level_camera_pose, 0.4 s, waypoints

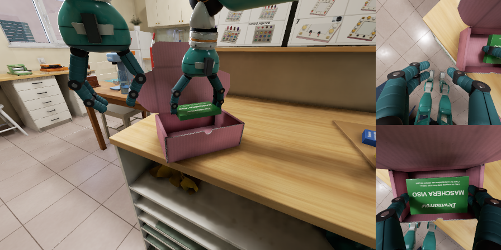R 25 138 376, -5 98 17, 94 -1 34, 114, tips 0 -67 146, 12 65 147, -12 65 147. L -140 86 265, -5 99 13, 94 0 34, 34, tips 0 26 146, 12 -25 147, -12 -25 147. Base. Head -13 28. Camera 1069, 0 47 88, 100 0 0
R506534344495598517594499534114t500500500i500500500m500500500 L465522316495599513594500534034t500500500i500500500m500500500 B500500500 E500500

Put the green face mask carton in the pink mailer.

R506543344495598517594499534099t500514502i500489502m500489502 Lt500501500
